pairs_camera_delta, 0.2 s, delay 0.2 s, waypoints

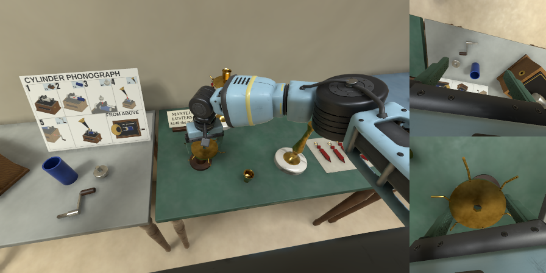R -1 42 638, 0 66 75, -97 19 -17, 99. L -461 55 301, 0 67 75, -99 11 -10, 110. Base. Camera 589, 0 -67 -75

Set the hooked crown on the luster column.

R: position x=+70 y=-48 z=-43 rotation rx=+0.3 ry=-0.5 rz=+0.4 grip=-7 | L: position x=+0 y=+0 z=+0 rotation rx=+0.0 ry=-0.1 rz=+0.0 | base forward=+0 left=+0 turn_left=+0.0
